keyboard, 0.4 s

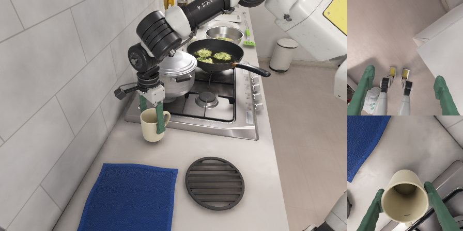R -72 506 524, 0 100 0, -65 0 76, 80. L 322 420 15, 0 100 0, -55 0 84, 124. Camera 1456, 0 67 74, 100 0 0

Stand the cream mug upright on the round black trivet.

R> d1 r17 s1 x20
